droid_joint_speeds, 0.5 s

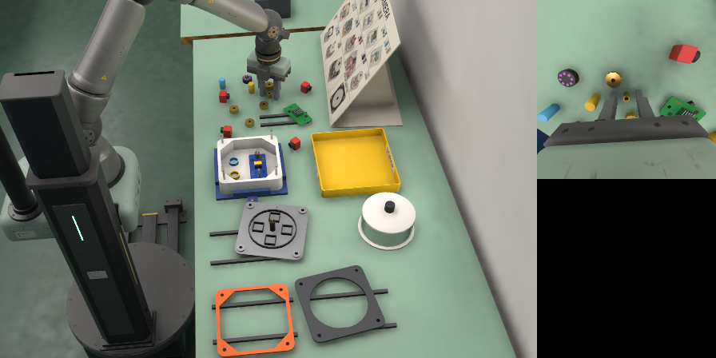R joints 63 30 -4 100 3 50 -39, 251 -479 815, 0 0 -100, -49 -87 0, 32. Torso joints 383. Base. Camera -1079 -398 1912, 67 -3 -74, -8 -100 -3

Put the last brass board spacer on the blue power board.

[0.00, 0.00, 0.00, 0.00, 0.00, 0.00, 0.00, 1.00, 0.000, 0.000, 0.000, 0.000]
